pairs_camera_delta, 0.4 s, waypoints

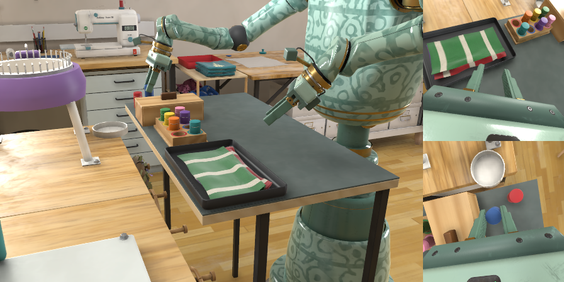R -213 -180 1443, -36 91 20, -36 -33 87, 29. L 141 -58 1015, -69 60 40, 24 -34 91, 39. Base. Camera 427, 1 -94 -35

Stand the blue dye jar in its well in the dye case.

R: position x=+1 y=-32 z=-14 rotation rx=+0.0 ry=+0.0 rz=-0.1 grip=-3 | L: position x=+0 y=+0 z=+0 | base forward=+0 left=+0 turn_left=+0.0
